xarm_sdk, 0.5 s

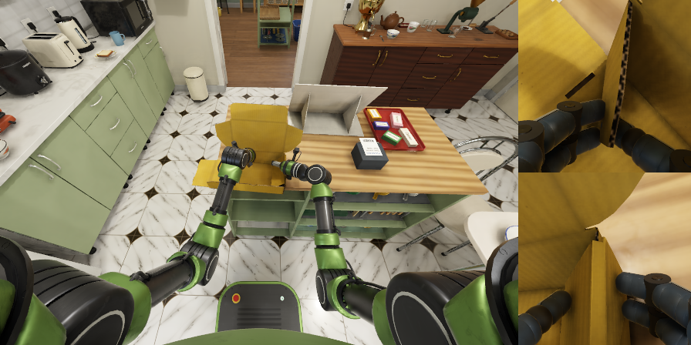R 649 -112 51, 71 14 -69, -4 -97 -24, 34, tips 0 -33 144, 12 16 143, -12 19 144. L 654 90 37, 36 28 -89, 61 -79 0, 0, tips 0 6 144, 12 -6 146, -12 -8 146. Base. Head 0 54. Camera 107 0 745, 58 0 -81, 0 -100 0
right.set_servo_cartesian([649.2, -111.8, 51.3, -160.7, -43.2, -15.9])
right.set_gripper_position(228)
right.move_thumb(0.0, -33.0, 143.9)
right.move_index(11.5, 16.3, 143.1)
right.move_middle(-11.5, 19.4, 144.4)
left.set_servo_cartesian([654.2, 89.8, 37.3, -179.9, -26.9, 37.7])
left.set_gripper_position(0)
left.move_thumb(0.0, 6.3, 143.9)
left.move_index(11.5, -6.4, 146.0)
left.move_middle(-11.5, -8.3, 145.6)
base.move(0.0, 0.0, 0.0)
head.move(0.1, 54.4)

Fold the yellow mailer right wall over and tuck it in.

right.set_servo_cartesian([649.2, -111.6, 51.0, -160.8, -43.3, -15.8])
right.set_gripper_position(205)
right.move_thumb(0.0, -31.4, 143.4)
right.move_index(11.5, 14.3, 142.1)
right.move_middle(-11.5, 17.5, 144.5)
left.set_servo_cartesian([654.2, 88.9, 27.7, -180.1, -27.0, 37.8])
left.set_gripper_position(1)
left.move_thumb(0.0, -21.7, 124.8)
left.move_index(11.5, 16.5, 132.3)
left.move_middle(-11.5, 14.9, 133.2)
base.move(0.0, -0.1, 0.0)
